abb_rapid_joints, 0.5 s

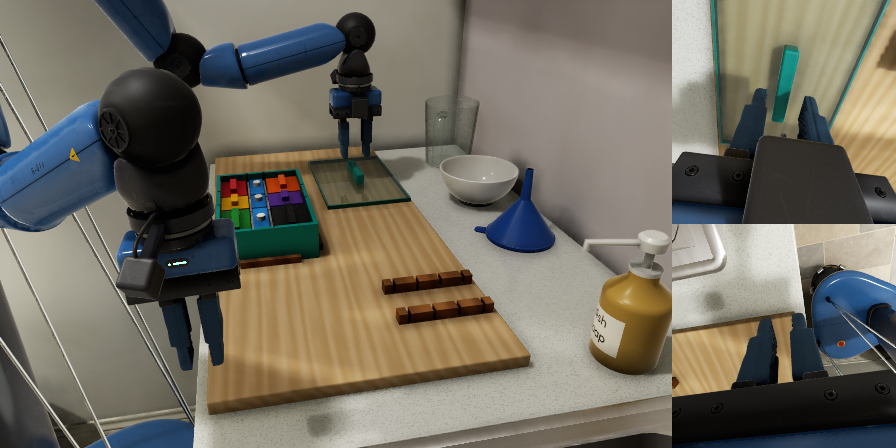R joints 40 -8 125 0 -114 -130, 311 -408 111, 4 -4 -100, -100 0 -4, 17. L joints -3 26 77 0 -103 -86, 591 185 89, 0 0 -100, -100 -1 0, 33. Torso joints 831. Base. Camera 369 -827 445, 16 88 -45, 98 -18 -2
T_ROB_R: MoveAbsJ [39.9,-7.5,125.1,0.0,-114.5,-129.9], vmax, fine, tool0;
T_ROB_R: g_MoveTo 17.5;
T_ROB_L: MoveAbsJ [-3.4,26.4,76.8,0.0,-103.2,-86.2], vmax, fine, tool0;
T_ROB_L: g_MoveTo 33.5;
Set_torso [830.6];
Set_base [0.0,0.0,0.0];

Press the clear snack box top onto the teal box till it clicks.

T_ROB_L: MoveAbsJ [-3.5,26.2,76.0,-0.1,-102.0,-86.1], vmax, fine, tool0;
Set_base [-0.1,-0.1,0.0];
